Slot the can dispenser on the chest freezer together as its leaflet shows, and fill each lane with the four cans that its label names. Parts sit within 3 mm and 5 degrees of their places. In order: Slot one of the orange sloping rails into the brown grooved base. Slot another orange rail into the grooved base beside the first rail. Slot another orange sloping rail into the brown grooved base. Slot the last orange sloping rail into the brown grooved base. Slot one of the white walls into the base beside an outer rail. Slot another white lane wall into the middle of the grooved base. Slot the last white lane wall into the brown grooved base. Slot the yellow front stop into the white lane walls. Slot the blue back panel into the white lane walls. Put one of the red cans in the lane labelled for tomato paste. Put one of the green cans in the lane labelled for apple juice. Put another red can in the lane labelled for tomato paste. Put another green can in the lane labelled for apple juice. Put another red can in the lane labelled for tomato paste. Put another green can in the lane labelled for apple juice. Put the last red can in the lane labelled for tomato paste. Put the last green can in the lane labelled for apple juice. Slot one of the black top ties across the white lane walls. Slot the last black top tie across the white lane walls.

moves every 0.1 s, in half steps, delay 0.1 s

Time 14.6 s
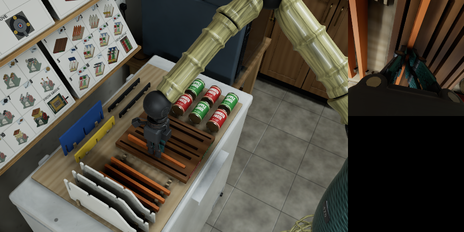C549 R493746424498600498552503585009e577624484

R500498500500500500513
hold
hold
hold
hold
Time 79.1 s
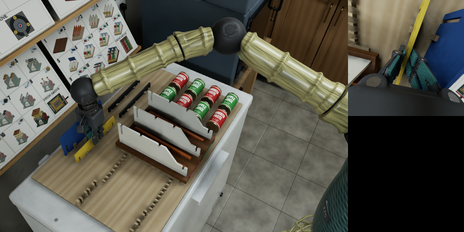C549 R437746438500600500414500551006e548657471

hold
hold
R500480500
R500458500
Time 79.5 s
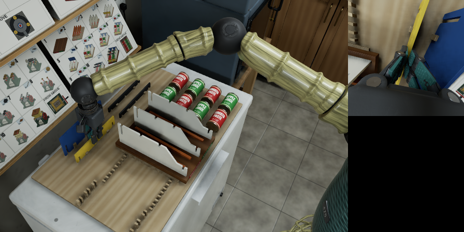C549 R437746438500600500414500552005e548657471

R504442497e511476504
R509436496e514474508
R526430495e525460515
R544422494e537448525
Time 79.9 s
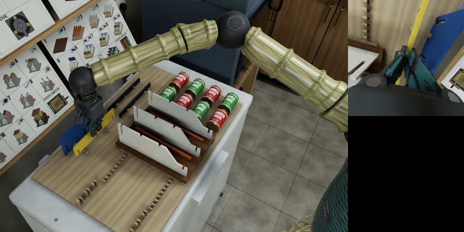C549 R438733438500600500414500552005e551652472

R557418491e545446530
R563418488e549446531
R563428488e548452529
R567440489e551456531
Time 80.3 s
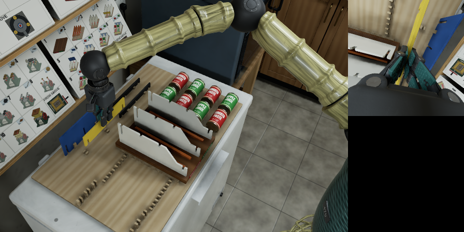C549 R451716436499600500414499552005e560641479

R581464486e554466538
R595484484e560474545
R601496483e562480547
R602500480e562482545
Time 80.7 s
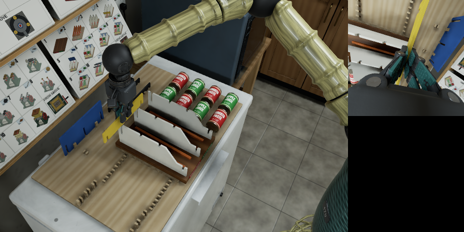C549 R469709433499600500414499552005e572632487

R602500480e559486544
R602500480e561488541
R604500482498502498500e561490539
R602500482e558492538
